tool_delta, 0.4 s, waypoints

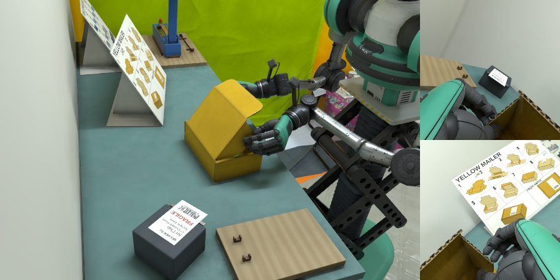R 51 566 1048, -67 34 -66, -72 -9 69, 20, tips 16 30 124, 21 67 125, 4 64 125, -11 59 121, -28 63 110. L 129 569 849, -94 34 -8, -5 9 99, 0, tips 16 -39 124, 22 -55 127, 5 -53 125, -12 -49 121, -28 -49 109. Base. Camera 689, 2 56 83, 100 -4 0

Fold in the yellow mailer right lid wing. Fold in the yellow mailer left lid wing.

R492509472507492494518t498488500i499509500m500513500r499517501l501516500 L499501501499499500500t500492497i499512496m500501499r499500500l500499500 B500500500
